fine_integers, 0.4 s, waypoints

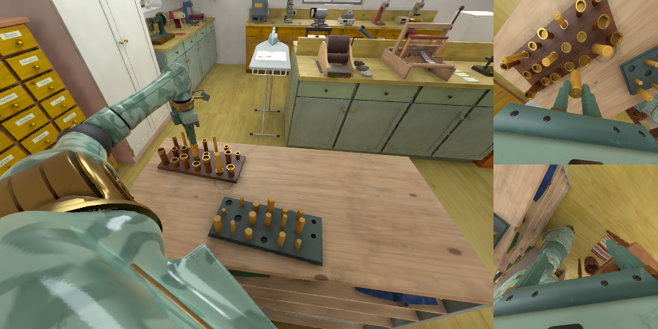R 329 -336 368, 0 1 -100, 0 -100 -1, 110. L 354 605 187, -1 -1 -100, -23 -97 2, 22. Base. Camera 95 59 613, 50 51 -70, 71 -70 0
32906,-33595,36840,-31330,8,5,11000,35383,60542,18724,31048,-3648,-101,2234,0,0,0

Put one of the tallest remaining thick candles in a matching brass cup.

32902,-33612,36831,-31336,7,13,11000,35529,62264,14117,31177,-3658,-136,8,-2,16,-3
